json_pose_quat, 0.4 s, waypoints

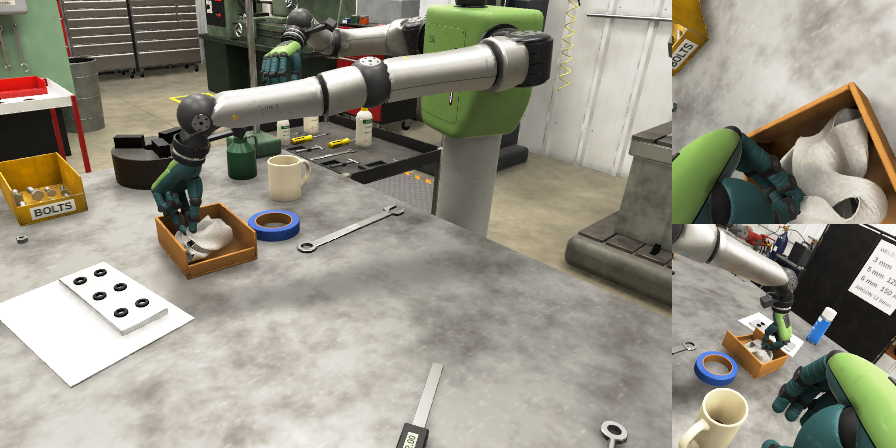R 477 -119 1136, 8 37 -93, 70 64 32, 25, tips 15 27 124, 21 66 125, 4 67 126, -13 67 121, -28 70 110. L 764 223 957, -3 38 -92, -54 77 34, 0, tips 16 -43 123, 23 -50 125, 6 -53 125, -10 -43 57, -22 -42 52. Camera 799 1168 1398, -30 -85 -43, -94 33 1
{"right": {"position": [0.477, -0.119, 1.136], "rotation": [0.033, -0.379, -0.905, -0.189], "gripper": 0.025, "thumb": [0.015, 0.027, 0.124], "index": [0.021, 0.066, 0.125], "middle": [0.004, 0.067, 0.126], "ring": [-0.013, 0.067, 0.121], "little": [-0.028, 0.070, 0.110]}, "left": {"position": [0.764, 0.223, 0.957], "rotation": [0.038, -0.277, 0.941, 0.191], "gripper": 0.000, "thumb": [0.016, -0.043, 0.123], "index": [0.023, -0.050, 0.125], "middle": [0.006, -0.053, 0.125], "ring": [-0.010, -0.043, 0.057], "little": [-0.022, -0.042, 0.052]}}

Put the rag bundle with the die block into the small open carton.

{"left": {"position": [0.762, 0.217, 0.955], "rotation": [0.045, -0.267, 0.952, 0.143], "thumb": [0.021, -0.082, 0.098], "index": [0.017, -0.028, 0.113], "middle": [0.004, -0.032, 0.111], "ring": [-0.010, -0.042, 0.057], "little": [-0.022, -0.042, 0.051]}}
